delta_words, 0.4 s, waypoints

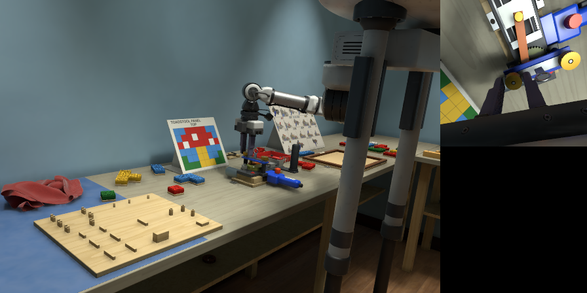R 120 289 1335, 0 100 0, 60 0 -80, 31. Base. Camera 397, 1 20 98, 100 -7 0

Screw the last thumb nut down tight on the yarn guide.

R up 57 ccw 1 B500500500
